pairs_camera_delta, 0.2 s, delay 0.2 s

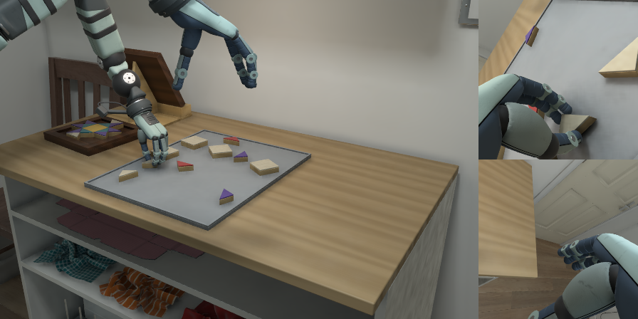R -37 -110 691, -1 92 38, 96 -11 27, 81, tips 13 -10 103, 18 89 104, 3 90 105, -11 90 102. L -217 0 1234, -1 92 38, -77 -25 59, 18, tips 13 -23 104, 20 -54 105, 5 -54 105, -8 -34 55. Base. Camera 499, 0 -92 -38

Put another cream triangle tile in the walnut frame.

R: position x=+0 y=+0 z=+0 rotation rx=-0.1 ry=+0.0 rz=+0.0 | L: position x=-1 y=-19 z=-8 grip=-16 thumb thumb_x=+0 thumb_y=-5 thumb_z=+0 index index_x=-1 index_y=+2 index_z=+0 middle middle_x=+0 middle_y=+2 middle_z=+0 ring ring_x=+0 ring_y=+0 ring_z=-3 | base forward=+0 left=+0 turn_left=+0.0
